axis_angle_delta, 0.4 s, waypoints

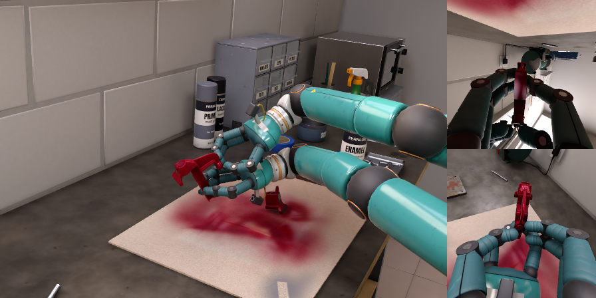R 679 -1 156, 45 69 -56, 88 -43 19, 9, tips 0 -13 129, 12 12 130, -12 13 131. L 693 25 108, 58 79 -19, -81 59 -3, 3, tips 0 9 143, 12 -11 147, -12 -11 146. Camera 213 851 557, 45 -82 -35, -86 -50 7

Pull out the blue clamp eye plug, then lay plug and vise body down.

right position: -0.1 0.0 0.0; gripper: 0.2; thumb: 0.0 0.1 0.0; index: 0.0 0.0 0.0; middle: 0.0 -0.5 0.0
left position: -0.1 -0.1 0.0; rotation: 0.74 -0.67 -0.06 0.2; gripper: 0.0; thumb: 0.0 -3.2 -2.2; index: 0.0 3.6 -2.2; middle: 0.0 3.0 -1.9
